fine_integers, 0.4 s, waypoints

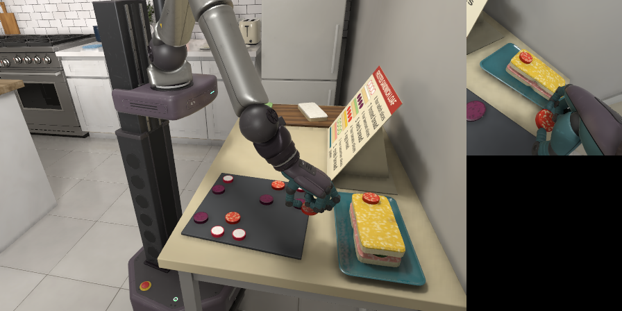R 582 -242 83, -1 0 -100, 98 19 -1, 20, tips 16 22 106, 17 71 107, 6 44 69, -10 41 62, -21 40 56. Base. Camera 683 -800 522, -40 78 -47, 90 44 -4
58176,-24184,8275,-19939,-24221,62,2013,1641,2236,10585,1678,7138,10700,602,4361,6946,-1036,4050,6180,-2142,4003,5604,0,0,0

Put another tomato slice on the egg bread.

67328,-17803,9158,-20094,-24107,78,1862,1652,2353,10554,1663,6997,10654,600,4361,6936,-1052,4058,6152,-2101,4003,5603,-28,-57,0
